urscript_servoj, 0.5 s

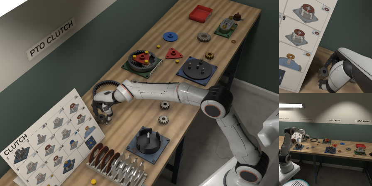R joints -23 30 85 -11 31 13, 738 319 30, -1 18 -98, 99 13 1, 34, tips 21 28 176, 21 105 178, 9 62 105, -14 57 94, -31 55 85. Torso joints 399. Base. Camera -159 778 1275, 53 -42 -73, -62 -78 0
servoj([-0.4028, 0.5171, 1.4798, -0.1985, 0.5416, 0.2349])
rq_move(191)
set_thumb([0.021, 0.028, 0.176])
set_index([0.021, 0.105, 0.178])
set_middle([0.009, 0.062, 0.105])
set_ring([-0.014, 0.057, 0.094])
set_little([-0.031, 0.055, 0.085])
set_torso([0.399])
set_base([0.000, 0.000, 0.0000])

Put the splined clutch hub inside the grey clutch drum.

servoj([-0.4056, 0.5210, 1.4834, -0.2025, 0.5318, 0.2459])
rq_move(203)
set_thumb([0.021, 0.033, 0.176])
set_index([0.021, 0.101, 0.178])
set_little([-0.030, 0.055, 0.085])
